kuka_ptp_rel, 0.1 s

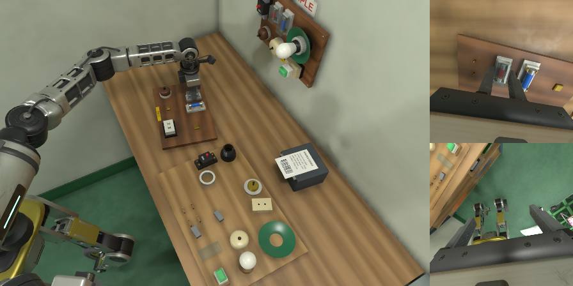R joints 149 45 -117 106 -48 97 -126, 353 -196 331, 0 0 -100, 0 -100 0, 110. L joints 64 75 -63 57 -96 87 0, 407 616 45, 0 0 -100, 32 -95 0, 27. Torso joints 349. Base. Camera 576 -224 933, -6 57 -82, 100 9 -1

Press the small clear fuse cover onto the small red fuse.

R: PTP_REL {A1 -0.04, A2 -0.04, A3 -0.01, A4 -0.05, A5 -0.01, A6 -0.01, A7 -0.02}
L: PTP_REL {A1 0.06, A2 -0.13, A3 -0.01, A4 -0.22, A5 -0.05, A6 0.02, A7 -0.10}
L: GRIP(40.2)
